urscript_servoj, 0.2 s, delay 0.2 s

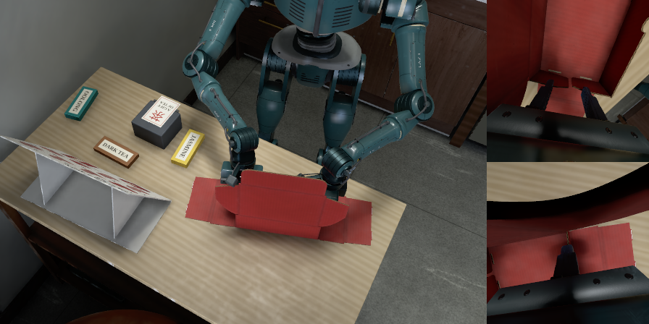R joints 55 18 -60 71 41 -78 37, 601 -110 82, 34 3 -94, 12 -99 1, 0. L joints 57 18 -59 67 55 -92 -46, 549 123 80, 1 -2 -100, -100 -8 -1, 54. Torso joints 460. Base. Camera 1303 64 1314, -56 -13 -82, -25 97 1
servoj([0.9575, 0.3138, -1.0470, 1.2350, 0.7139, -1.3555, 0.6395]) # right
rq_move(255) # right
servoj([0.9952, 0.3104, -1.0360, 1.1724, 0.9528, -1.6090, -0.7977]) # left
rq_move(130) # left
set_torso([0.460])
set_base([0.000, 0.000, 0.0000])

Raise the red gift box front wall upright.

servoj([0.9693, 0.3747, -1.0118, 1.2721, 0.7586, -1.4096, 0.6205]) # right
servoj([0.9868, 0.3045, -1.0430, 1.1509, 0.9463, -1.5905, -0.8077]) # left
rq_move(125) # left
set_torso([0.459])
set_base([0.000, 0.000, -0.0001])
